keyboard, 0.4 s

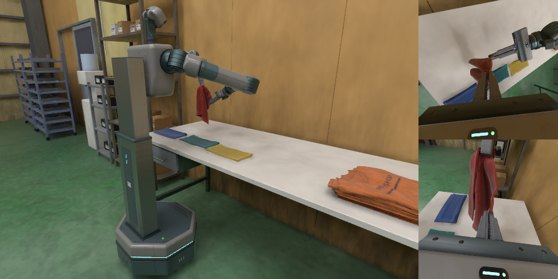R 21 297 1970, -60 54 59, 72 3 70, 3. L -57 169 2022, 27 90 -35, 46 -43 -78, 6. Base. Camera 1356, 0 30 96, 100 1 0

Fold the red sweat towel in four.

R> d9 r15 s41 k10 q2 l7 x3 L> a8 f18 s14 k5 l8 x1
